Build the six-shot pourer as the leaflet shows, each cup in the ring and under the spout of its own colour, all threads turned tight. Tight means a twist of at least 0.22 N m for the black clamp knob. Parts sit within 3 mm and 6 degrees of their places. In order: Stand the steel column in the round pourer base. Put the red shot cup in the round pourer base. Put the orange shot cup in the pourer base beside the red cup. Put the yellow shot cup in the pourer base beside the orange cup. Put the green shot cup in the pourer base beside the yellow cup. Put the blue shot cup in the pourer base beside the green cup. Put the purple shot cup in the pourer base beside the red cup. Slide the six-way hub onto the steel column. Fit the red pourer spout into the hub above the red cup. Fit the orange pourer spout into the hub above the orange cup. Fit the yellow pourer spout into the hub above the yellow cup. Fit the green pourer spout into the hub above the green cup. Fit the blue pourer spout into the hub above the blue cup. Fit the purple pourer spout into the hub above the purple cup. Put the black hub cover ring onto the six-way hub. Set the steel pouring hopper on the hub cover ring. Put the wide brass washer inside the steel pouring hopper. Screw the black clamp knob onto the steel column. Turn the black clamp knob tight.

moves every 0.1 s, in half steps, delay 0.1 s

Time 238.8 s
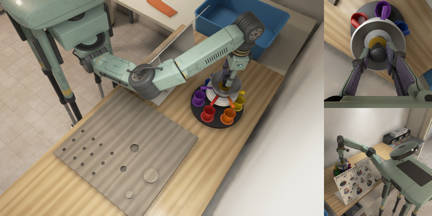C558 R570687401500600500494500600033e493666378

R499500498500520500500
R499500498500546500500
R499500496500576500500
R499500496500600500500
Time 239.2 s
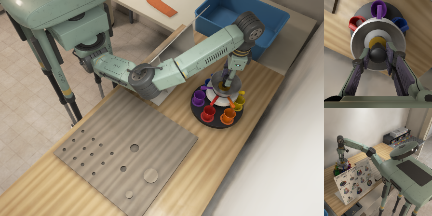C558 R570687401500600500532500595032e492665378

R499500496500612500500e490480502
R499500498500614500500
R499500498500614500500
R499500498500610500500
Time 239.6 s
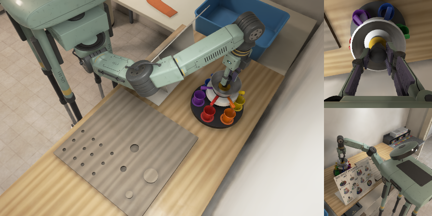C558 R570687401500600500587500550032e491662378

R499500498500586500500
R499500498499560498500
R499500498499544498500
R499500498500538500500
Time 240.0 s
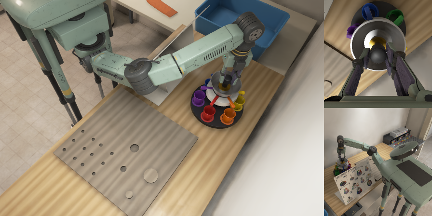C558 R570687401500600500600500503032e489660378

R499500498500538500500
R499500498500540500500
R499500498498566501500
R500500500498594501500
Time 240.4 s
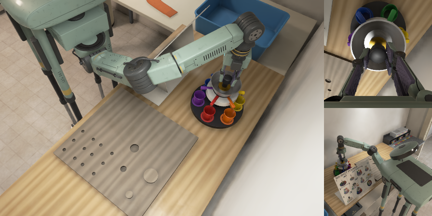C558 R570687401500600500595500469032e489658379

R500500500499610498500
R500500500499614498500
R500500500498614501500
R500500500498614501500e500494504
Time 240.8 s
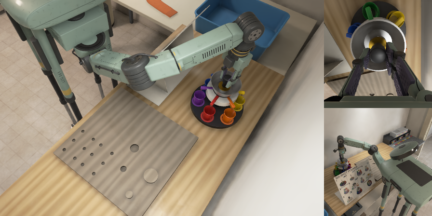C558 R570687401500600500544500410032e487655380

R500500500497616499500
R500500500499614498500e497500499
R502500499499616498500e502502499
R502500499498612501500
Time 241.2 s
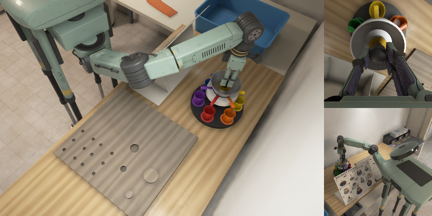C558 R570687401500600500455500411032e487655380

R502500499498616501500e503500501
R502500499498616501500
R501500497498614501500e499496503
R501500497497612499500e502504499
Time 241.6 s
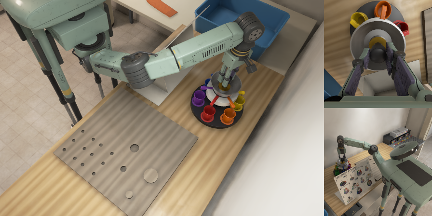C558 R570687401500600501404500472032e487654380

R501500497498616501500
R501500497500616500500e501500502
R501500497500614500500e502502499
R501500497498612501500
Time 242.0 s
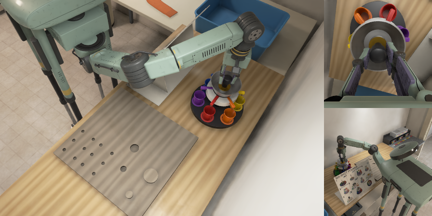C558 R570687401500600500415500552032e487655380

R501500497500594500500
R500500496500568500500
R500500496500540500500
hold
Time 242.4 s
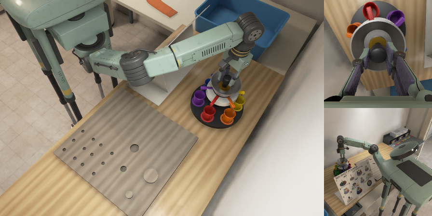C558 R570687401500600501443499582032e486652381

hold
hold
R500500500500500500500
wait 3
R499500498500500500512
hold
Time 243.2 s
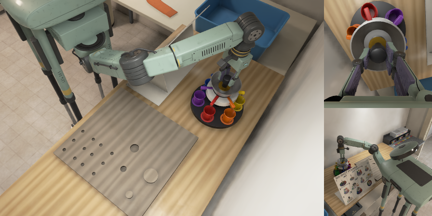C558 R570687401500600501444499583033e486652381

hold
R501500502
R501500502500492500500
R500500500498472501500
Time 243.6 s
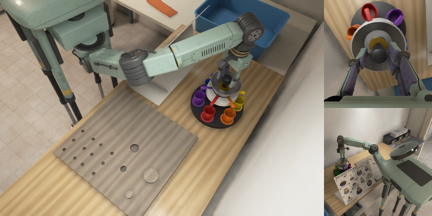C558 R570687401500600501444499583045e486652381

R499500498498448501500
R500500500500420500500
R500500500500400500500
R500500500500394500500
